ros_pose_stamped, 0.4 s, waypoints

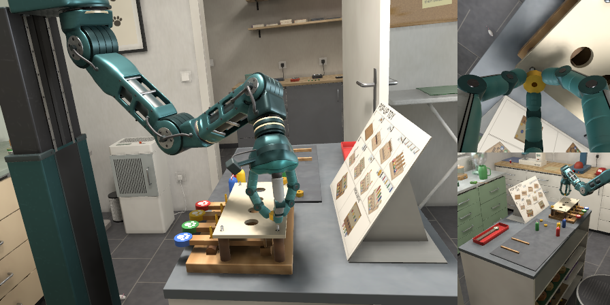R 556 -273 135, 0 0 -100, -23 97 0, 20, tips 0 -18 152, 17 10 152, -15 8 152. Base. Camera 612 -959 466, -19 94 -28, 98 17 -10
pose: {position: {x: 0.5560, y: -0.2729, z: 0.1346}, orientation: {x: 0.114, y: -0.993, z: 0.001, w: 0.001}}
gripper: {position: 0.0195}
thumb: {thumb_x: 0.0000, thumb_y: -0.0182, thumb_z: 0.1516}
index: {index_x: 0.0165, index_y: 0.0095, index_z: 0.1523}
middle: {middle_x: -0.0147, middle_y: 0.0085, middle_z: 0.1519}
base: {forward: 0.0000, left: 0.0000, turn_left: 0.000}

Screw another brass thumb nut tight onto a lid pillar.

pose: {position: {x: 0.5592, y: -0.2735, z: 0.1230}, orientation: {x: 0.114, y: -0.993, z: 0.001, w: 0.001}}
gripper: {position: 0.0049}
thumb: {thumb_x: 0.0000, thumb_y: -0.0107, thumb_z: 0.1482}
index: {index_x: 0.0043, index_y: 0.0019, index_z: 0.1460}
middle: {middle_x: -0.0048, middle_y: 0.0036, middle_z: 0.1473}
base: {forward: 0.0001, left: 0.0000, turn_left: 0.000}
